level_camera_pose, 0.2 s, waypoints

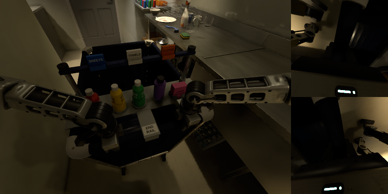R 162 474 274, -1 100 2, 29 2 -96, 38. L -123 475 189, 1 100 3, -29 -3 96, 38. Base. Head 3 47. Camera 478, 0 73 68, 100 0 0
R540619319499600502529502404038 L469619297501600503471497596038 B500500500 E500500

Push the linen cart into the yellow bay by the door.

R540618320500600500529501404000 L468618299501600502471498596000 B539501517
